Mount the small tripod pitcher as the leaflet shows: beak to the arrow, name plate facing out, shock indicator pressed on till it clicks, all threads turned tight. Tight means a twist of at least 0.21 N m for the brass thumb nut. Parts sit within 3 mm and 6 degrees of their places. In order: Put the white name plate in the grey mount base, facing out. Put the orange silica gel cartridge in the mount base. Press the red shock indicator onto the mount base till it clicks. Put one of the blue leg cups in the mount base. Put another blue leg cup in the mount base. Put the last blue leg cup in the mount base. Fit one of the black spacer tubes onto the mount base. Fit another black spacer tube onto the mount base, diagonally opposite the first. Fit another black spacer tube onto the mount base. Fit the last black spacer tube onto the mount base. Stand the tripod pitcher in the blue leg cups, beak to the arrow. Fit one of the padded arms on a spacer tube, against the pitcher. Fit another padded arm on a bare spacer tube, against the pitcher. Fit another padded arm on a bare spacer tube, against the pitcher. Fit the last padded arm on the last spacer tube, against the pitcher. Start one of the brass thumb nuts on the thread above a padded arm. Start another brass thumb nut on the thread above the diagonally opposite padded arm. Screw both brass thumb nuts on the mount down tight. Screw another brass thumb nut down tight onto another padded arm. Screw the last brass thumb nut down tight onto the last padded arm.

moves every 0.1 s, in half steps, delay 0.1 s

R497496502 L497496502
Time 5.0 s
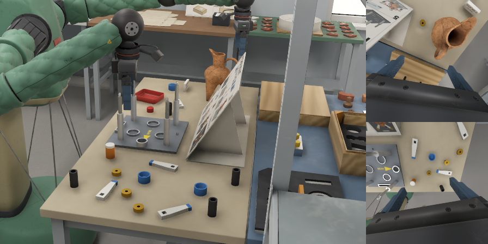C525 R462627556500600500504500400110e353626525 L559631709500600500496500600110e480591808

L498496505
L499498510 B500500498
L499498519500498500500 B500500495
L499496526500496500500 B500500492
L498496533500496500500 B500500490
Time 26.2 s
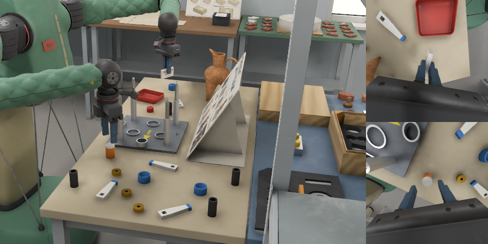C525 R443671582500600500554500416054e332618521 L483664730500600500432500573008e475607857

L431472449500554500500e542486439
L434474445500554500500e544488435
L434474442499556503500e545484428
L438476441499556503500e545484423
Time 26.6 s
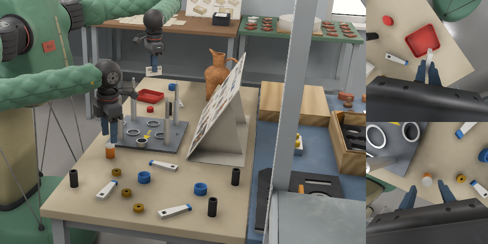C525 R443671582500600500554500416054e332619521 L469659719501600500465500594008e483603845

L444476439500554500500
L448478435500556500500
L453478435498556501500
L456478433498556501500
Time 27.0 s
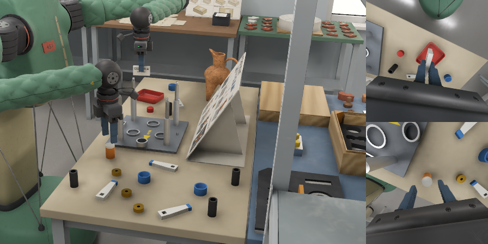C525 R443671582500600501554500416054e332619521 L458654705500600501506499600008e492599827

L462478430500556500500
L464480426500556500500e530488397
L469482423498556501500
L475482420498558501500
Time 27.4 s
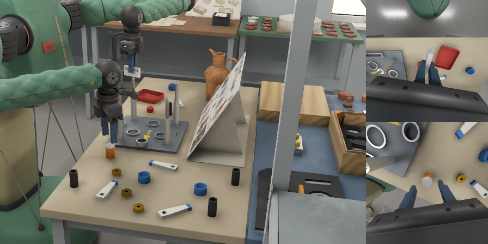C525 R443671582500600500554500416054e333619521 L449650687500600500550500586008e500596801

L480486422500556500500
L484490420500554500500
L487492418497554499500
L491496416497554499500
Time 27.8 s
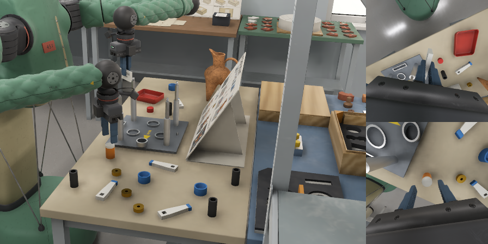C525 R443671582500600501554500416054e333619521 L446648672500600501577500563008e503596785

L491502413500556500500e504512402
L494512414500554500500e501514410
L499522414497554499500
L502534419497550499500
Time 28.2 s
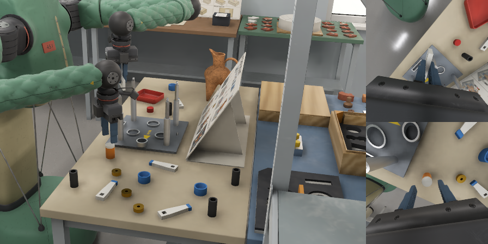C525 R443671582500600501554500416054e333619521 L445650653500600501596500528008e504598766

L501546422500548500500
L501560431499542498500
L501566440497538499500
L502564453497528499500
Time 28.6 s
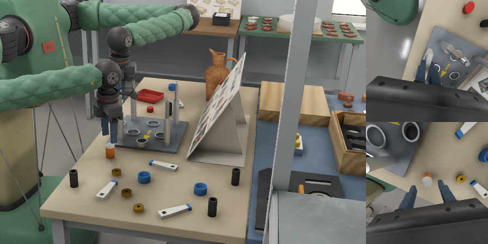C525 R443671582500600500554500416054e333619521 L445661637500600501600500494008e503605750

L503554471499518498500
L500542487500510500500
R499496503 L499526498e499514494
L499512503e501506497
